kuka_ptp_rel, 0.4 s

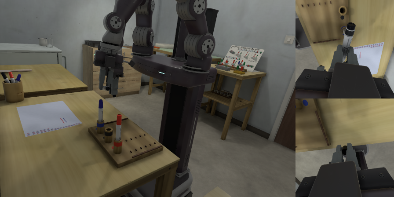R joints -26 8 47 103 13 17 18, 342 -37 867, 3 9 -100, -8 -99 -9, 13. L joints -17 28 7 110 -5 28 90, 454 79 941, 14 0 -99, 93 -36 13, 15. Torso joints 690. Base. Camera 786 668 1155, -65 -68 -35, -75 66 10

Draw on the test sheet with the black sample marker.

R: PTP_REL {A1 6.37, A2 -7.18, A3 10.03, A4 -2.64, A5 19.43, A6 2.09, A7 -21.89}
R: GRIP(0.3)
L: PTP_REL {A1 -9.61, A2 13.39, A3 -1.95, A4 -17.03, A5 -13.83, A6 5.31, A7 13.47}
L: GRIP(0.0)
